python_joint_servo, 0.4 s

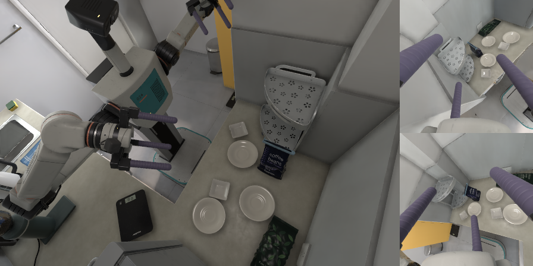R joints 152 77 77 121 -55 -73 -147, 530 -237 556, 78 45 -43, 56 -81 18, 116. L joints 148 83 96 127 86 91 -9, 425 249 566, 75 -45 -48, -57 -81 -14, 116. Torso joints 746. Camera 784 -329 974, -40 32 -86, 84 51 -21
right.servo_j([2.648, 1.343, 1.350, 2.120, -0.959, -1.270, -2.574])
right.gripper.move(0.116)
left.servo_j([2.587, 1.456, 1.667, 2.222, 1.506, 1.585, -0.165])
left.gripper.move(0.116)
torso.move(0.746)

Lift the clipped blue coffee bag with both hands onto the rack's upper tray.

right.servo_j([2.611, 1.341, 1.316, 2.101, -0.968, -1.233, -2.547])
left.servo_j([2.539, 1.440, 1.677, 2.230, 1.804, 1.310, -0.089])
